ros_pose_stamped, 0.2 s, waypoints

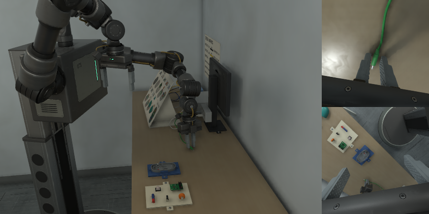R 305 -97 412, 0 0 -100, -97 23 0, 110. L 534 194 20, 6 -8 -99, 81 59 0, 19. Base. Camera 745 -1138 755, -24 90 -37, 97 24 -4
right_pose: {position: {x: 0.3052, y: -0.0967, z: 0.4118}, orientation: {x: 0.619, y: -0.786, z: 0.001, w: 0.002}}
right_gripper: {position: 0.1100}
left_pose: {position: {x: 0.5336, y: 0.1941, z: 0.0199}, orientation: {x: 0.453, y: 0.890, z: -0.023, w: 0.047}}
left_gripper: {position: 0.0186}
base: {forward: 0.0000, left: 0.0000, turn_left: 0.000}

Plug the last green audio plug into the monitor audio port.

right_pose: {position: {x: 0.3051, y: -0.0965, z: 0.4118}, orientation: {x: 0.619, y: -0.786, z: 0.001, w: 0.001}}
left_pose: {position: {x: 0.5337, y: 0.1941, z: 0.0137}, orientation: {x: 0.453, y: 0.890, z: -0.023, w: 0.048}}
left_gripper: {position: 0.0000}
base: {forward: 0.0008, left: 0.0000, turn_left: 0.000}
